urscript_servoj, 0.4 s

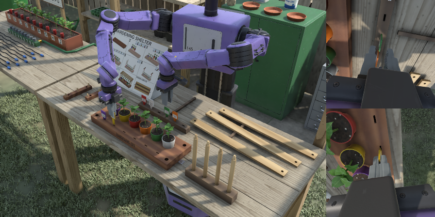R joints 104 40 62 87 -53 -85 -13, 560 -219 112, 0 0 -100, 98 -18 0, 2. L joints 105 10 70 108 -57 -83 18, 361 -49 122, 0 0 -100, -99 17 0, 22. Torso joints 812. Base. Camera 1463 633 1008, -68 -44 -58, -54 84 -1
servoj([1.8090, 0.7032, 1.0798, 1.5226, -0.9302, -1.4819, -0.2250]) # right
rq_move(250) # right
servoj([1.8273, 0.1711, 1.2297, 1.8833, -0.9953, -1.4415, 0.3132]) # left
rq_move(196) # left
set_torso([0.812])
set_base([0.000, 0.000, 0.0000])

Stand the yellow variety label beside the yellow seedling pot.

servoj([1.7931, 0.6981, 1.0738, 1.5151, -0.9455, -1.4604, -0.2338]) # right
rq_move(255) # right
set_base([0.000, 0.000, -0.0002])
